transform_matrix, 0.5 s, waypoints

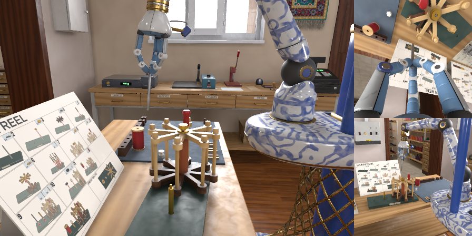R 545 215 344, 14 6 -99, 10 99 7, 2, tips 0 -10 146, 7 4 146, -8 5 146. Base. Camera 419 904 405, 7 -96 -28, -100 -7 0
matrix: -0.985 0.104 0.138 0.545 0.112 0.992 0.055 0.215 -0.131 0.070 -0.989 0.344; gripper: 0.002; thumb: 0.000 -0.010 0.146; index: 0.007 0.004 0.146; middle: -0.008 0.005 0.146
base: 0.000 0.000 0.000

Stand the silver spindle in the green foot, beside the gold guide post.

matrix: -0.985 -0.132 0.107 0.509 -0.123 0.989 0.086 0.361 -0.117 0.071 -0.991 0.320; gripper: 0.000; thumb: 0.000 0.002 0.139; index: -0.008 -0.006 0.135; middle: 0.006 -0.005 0.136
